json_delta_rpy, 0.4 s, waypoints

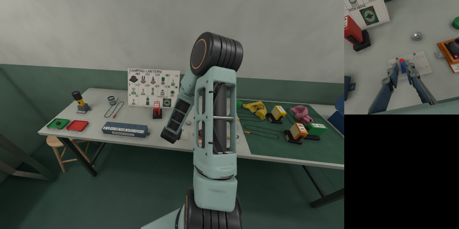R 508 -129 51, 59 -35 -72, -50 -86 1, 21. Base. Camera -2 103 691, 69 -28 -66, -38 -92 0

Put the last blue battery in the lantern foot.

{"arm": {"position": {"x": 0.4, "y": -1.4, "z": -21.4}, "rotation": {"roll": 0.7, "pitch": 0.3, "yaw": 0.2}}, "base": {"forward": 0.1, "left": 0.0, "turn_left": 0.0}}
